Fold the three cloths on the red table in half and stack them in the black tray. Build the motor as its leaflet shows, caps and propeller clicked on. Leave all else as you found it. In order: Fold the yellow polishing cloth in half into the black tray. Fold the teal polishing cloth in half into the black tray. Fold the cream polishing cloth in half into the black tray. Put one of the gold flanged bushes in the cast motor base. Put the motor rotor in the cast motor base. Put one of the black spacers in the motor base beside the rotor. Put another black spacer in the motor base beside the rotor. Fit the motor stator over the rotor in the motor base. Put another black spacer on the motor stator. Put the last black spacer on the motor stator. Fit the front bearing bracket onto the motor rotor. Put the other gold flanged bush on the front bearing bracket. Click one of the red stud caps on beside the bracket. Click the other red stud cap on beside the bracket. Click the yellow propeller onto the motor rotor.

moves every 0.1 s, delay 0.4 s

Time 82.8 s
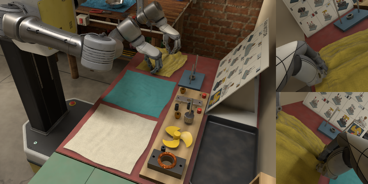C539 R515667497505600505592497461000t518544633i524559635m506562635r489555631e464601420 L540668539501599490408505539000t519449630i524440634m507439633r489440631e492602638

Rt501517493 L499498499t500491496
Rt501517493 Lt500491496
Rt501517493 Lt500491496i498509497m500501500r500501500
Rt501517493 Lt500491496
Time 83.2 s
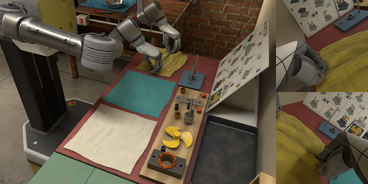C539 R515667497505600505592497461000t518544633i524559635m506562635r489555631e464601420 L540667539501599490408505539000t519449630i525440634m507440633r489441631e492601639

Rt501517493 Lt500491497
R499498500t501517493 L499497500t500490496
R499496500t501517493 L499496500501500500500t500490496m500502499
R499494499t501517493 L498494500t500490495i498510496r500501500
R499493499t501517493 L498493500t500490495
R499492499t501517493 L498492501501500500500t500490496
R500492500t501517493 L498492501t498509504i501500501m500498503r500502500
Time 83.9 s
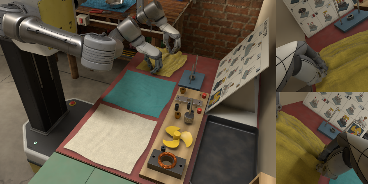C539 R515667498505600505592497461000t518544633i524559635m506562635r489555631e464601420 L540666539501600490408504539000t519448631i525439635m507441633r489442631e492601639

R500492500t501517493 L498492501501500501500t499506504i501503501m500501503
R500493499t501517493 L498492500i501504500m500502502
R499494499t501517493 L498494500i500506500m500505500
R499496499t501517493 L498495500t501493498i499505499m500503499
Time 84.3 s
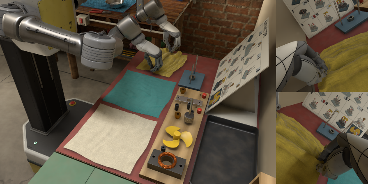C539 R515664497505600505592497461000t518544633i524559635m506562635r489555631e464600420 L540664539500600491408504539000t519449631i524439635m507441633r489443631e492599639

Rt501517493 Lt502484494i498509496m500505497
Rt501517493 Lt501486495i498508496m500504498
Rt501517493 Lt501492497i499506498m500502499
Rt501517493 L499498499t500494498i499505499m499501500
